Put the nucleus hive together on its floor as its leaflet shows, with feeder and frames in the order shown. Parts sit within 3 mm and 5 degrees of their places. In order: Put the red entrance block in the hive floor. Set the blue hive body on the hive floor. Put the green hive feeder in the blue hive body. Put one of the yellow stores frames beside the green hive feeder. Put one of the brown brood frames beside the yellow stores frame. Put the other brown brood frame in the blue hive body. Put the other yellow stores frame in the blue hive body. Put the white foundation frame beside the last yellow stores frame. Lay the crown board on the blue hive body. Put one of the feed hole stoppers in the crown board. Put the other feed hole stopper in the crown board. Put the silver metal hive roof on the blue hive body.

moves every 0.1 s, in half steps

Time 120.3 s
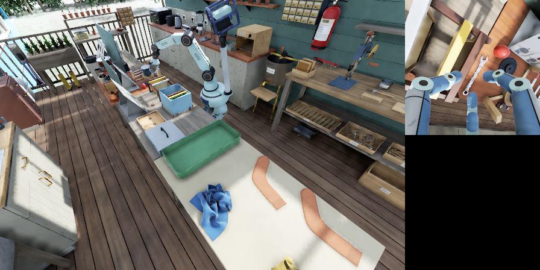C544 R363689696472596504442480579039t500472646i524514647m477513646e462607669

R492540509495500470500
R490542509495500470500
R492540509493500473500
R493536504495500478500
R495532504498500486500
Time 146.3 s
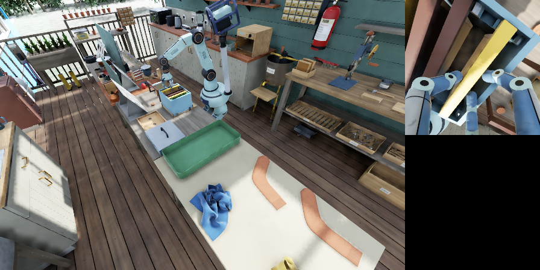C544 R412698622506600496438507578037t500473647i524513646m478511646e483600655

Rm495506502
Ri502503502
Rm495506502
R499502503502500499500m495507501
R499500503508500504500i501503501m495507501
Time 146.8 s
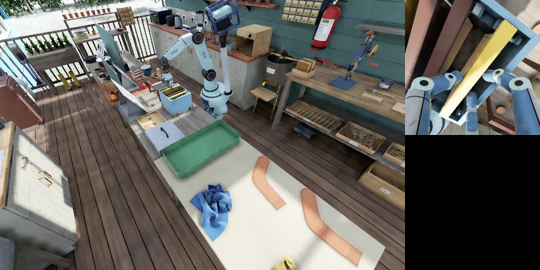C544 R412698622506600497438506578039t500473647i525513647m476512646e482600655

R501498502512502511500
R503496501518502517500i500503500m497507501
R503494501523504520500
R503492501521504520500
R500492500519502519500i499501500m499505501
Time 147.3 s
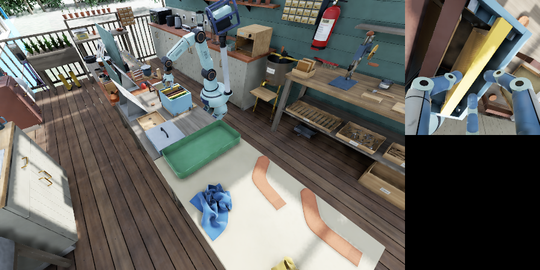C544 R412696622490598515441482579042t500472647i525515647m474516647e486599656

R499494503515502514500i499500500m500504501
R496498506509502508500i499499500
R492500509503500503500m502497500
R491500511i500499499m502495499
R492500513m503496499
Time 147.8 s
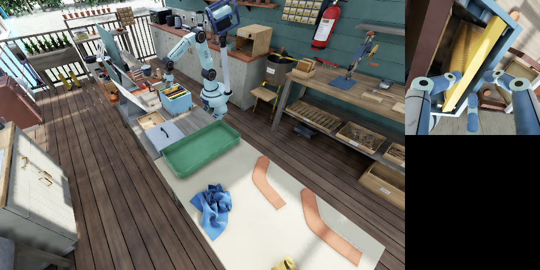C544 R411696625485597520443475578040t500472647i524514647m475514647e487598656

R493498511i500499500
R497486503
R501474497
R503480497
hold
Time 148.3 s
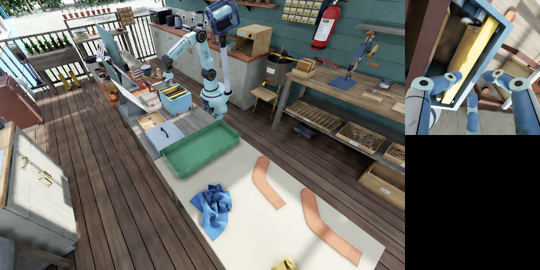C544 R410692625485597520443475578038t500473647i524514647m477513647e488598657

hold
hold
hold
hold
hold
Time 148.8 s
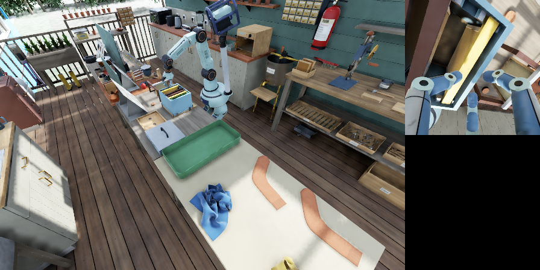C544 R410692625485597520443475578038t500473647i524514647m477513647e488598657

hold
hold
hold
R499480503
R494462508498500501500
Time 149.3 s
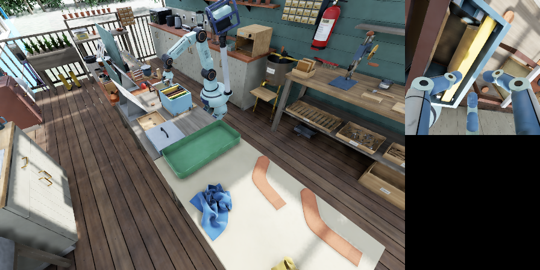C544 R410689625485597520443475578038t500473647i524514647m477513647e489598657

R485462519489498504500
R477474535481498506500m499500500
R468482550473498509500
R457486564470496512500
R449492577477496514500
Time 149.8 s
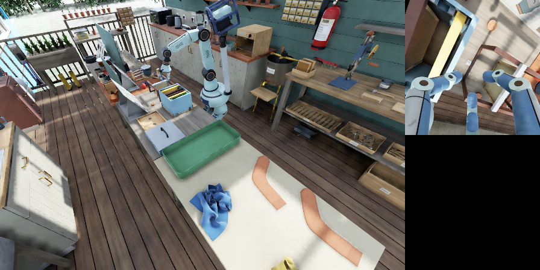C544 R402683638477597499442488580039t500473647i524514647m476513647e496596661

R445498585488498514500
R442504588498500513500
R445510589504500513500
R448510586506500513500
R454510578506500513500
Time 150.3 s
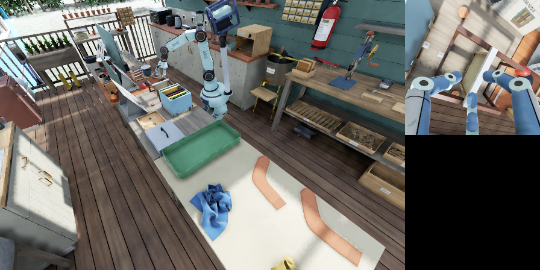C544 R387685661467594497443483580039t500473647i524514647m476513647e492597660

R461508561507500510500
R472506545506500506500
R485502524
hold
hold
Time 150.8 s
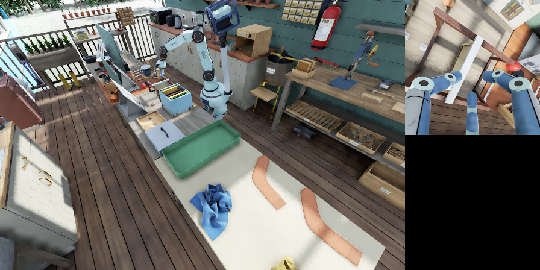C544 R382686670463593499444478580039t500473647i524514647m476513647e487598660

hold
hold
R498510501500500494500
R495520504500500485500
R491530505499500477500
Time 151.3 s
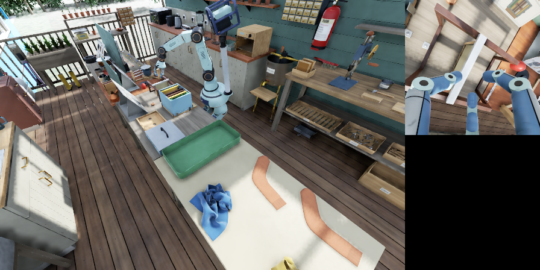C544 R382688670470595499442482580039t500473647i524514647m476513647e484598661

R490536507499500471500
R490538507500498468500
R490540507501498470500
R490538507500498475500
R494534506499500477500
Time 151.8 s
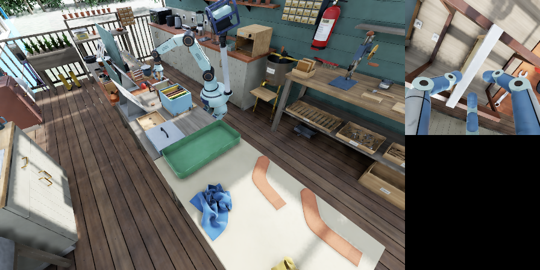C544 R380698672494600499439497579039t500473647i524514647m476513647e466605663

R495532504500500485500
R496530501500500494500
R500528500
R502526499
R500516500500500500500
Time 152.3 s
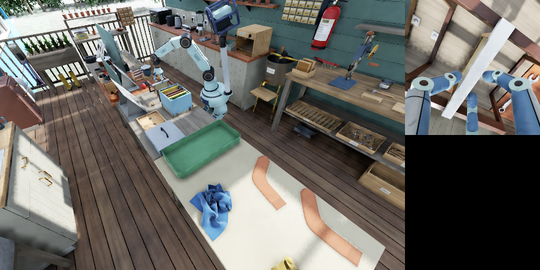C544 R380706673501600499439502579039t500473647i524514647m476513647e459608663

hold
hold
Rt500505500i495497500m504498500
hold
Rt500505500i495497500m504498500
Rt500505500i495497500m505498500
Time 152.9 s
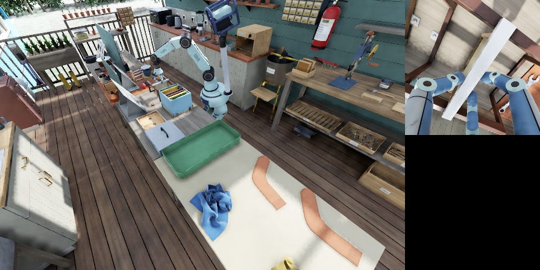C544 R379707673501600499439502579030t500477647i520511647m479512647e459609663

Rt500500499i499499500m504498500
Rm505497500
Rt500500499m505497499
Rt500500501m505497499
Rt500501500i498499499m501499499
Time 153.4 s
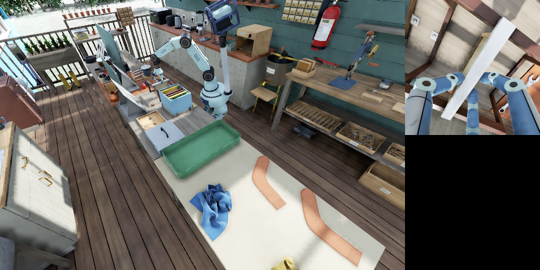C544 R379707673501600499439502579026t500476647i518511647m486510647e459609663

Rt500506498i492495496m505495497
Rt500511495i486492493m511492494
Rt500514494i485491492m514490492
Rt500513494i488492493m513491492
Ri491492495
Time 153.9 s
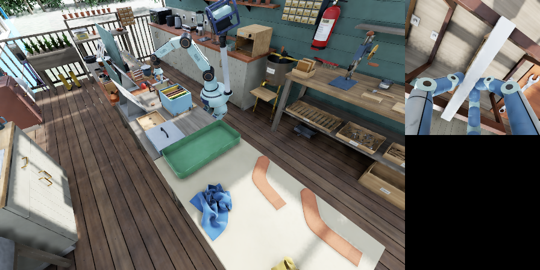C544 R379707673501600499439502579013t500477646i507508642m494508643e459609663

Rt500514494i494492496m507491495
hold
hold
R499476503497500499500
R497448503494500496500
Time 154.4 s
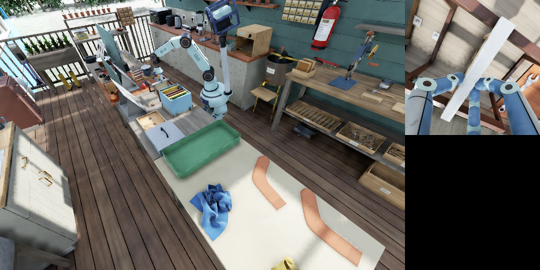C544 R379703673502600497439503579013t500477646i507508643m494508643e459608664

R497422505494500496500
R497408505494500496500
R499396503
R500394500
R502390499i495491495m506490495
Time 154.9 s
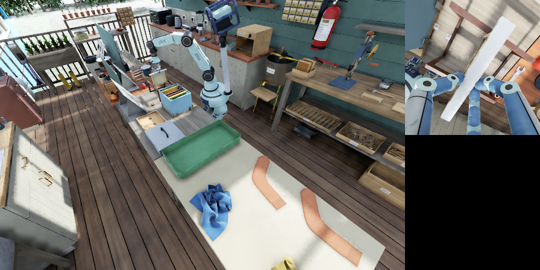C544 R379676673504600494439507579013t500477646i507508643m494508643e463606665

R504394494
R517406476
R533422452
R548452428499502498500
R557480415
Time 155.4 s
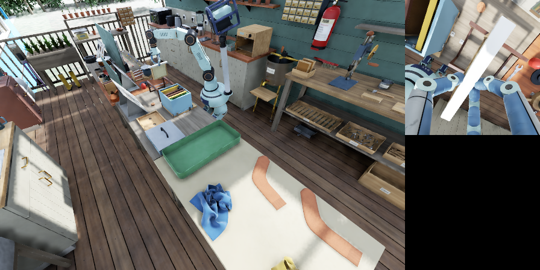C544 R387657661504600495440507580013t500477646i507507643m494507643e470603662

R560494412
R564498410i495491496m505490495
R562500411497502499500
R561498409
R559498410
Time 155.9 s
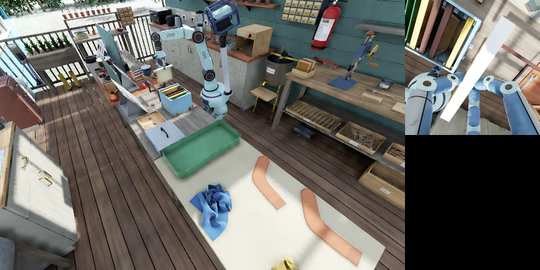C544 R403656636504600495441507580013t500477646i507507643m494507643e485598659

R560500412
R557504417497502499500t500514494i493493495m508492494
R550510427
R532522450
R515530474
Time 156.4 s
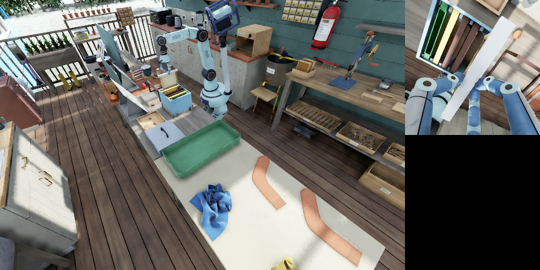C544 R415659618504600494441507581013t500477646i507507643m494508643e492597659

R504522492
hold
R500500500500500500500
hold
hold
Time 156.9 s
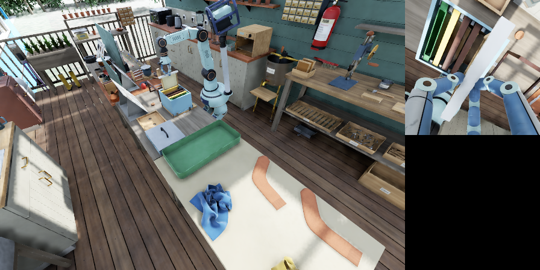C544 R416661617504600494441507581013t500477646i507507643m494508643e492597659

R498516501499502503500
R499536503497502505500
R499554503
R500566500
R499574498
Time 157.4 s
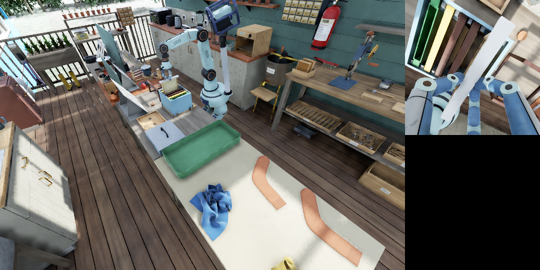C544 R415674617502600493442507581013t500477646i507507643m494508643e492597660

R500576500
R500572500
R500568500
R500558500
R500542500
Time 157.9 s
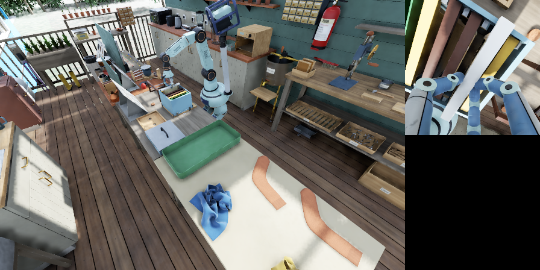C544 R415691617502600493442507581013t500477646i507507643m494508643e488598658

R500522500
hold
hold
hold
R499504498
R499510496
